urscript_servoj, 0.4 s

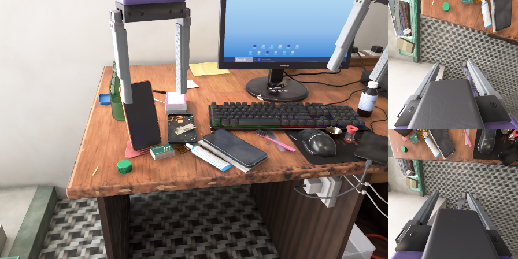R joints -23 14 92 9 75 23, 457 80 276, 4 24 -97, -3 -97 -24, 71. L joints 27 14 93 3 83 -9, 433 406 264, 0 0 -100, 31 -95 0, 71. Torso joints 288. Camera 7 416 437, 86 -14 -49, -15 -99 1
servoj([-0.4079, 0.2449, 1.6137, 0.1606, 1.3132, 0.4091]) # right
rq_move(29) # right
servoj([0.4748, 0.2525, 1.6314, 0.0598, 1.4536, -0.1606]) # left
rq_move(28) # left
set_torso([0.288])

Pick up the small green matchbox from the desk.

servoj([-0.3762, 0.2752, 1.7544, 0.3973, 1.1994, 0.3404]) # right
rq_move(48) # right
servoj([0.4373, 0.3513, 1.6470, 0.0565, 1.4448, 0.1745]) # left
rq_move(47) # left
